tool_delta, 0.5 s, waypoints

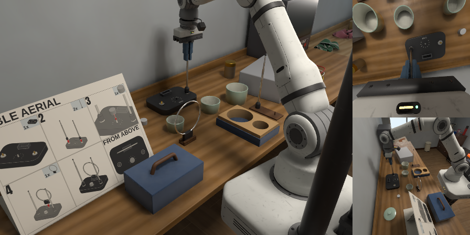R 46 459 1223, 0 100 1, -81 0 -59, 7. Camera 652, 0 52 85, 100 0 0

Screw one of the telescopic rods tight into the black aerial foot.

R500499500500500499514
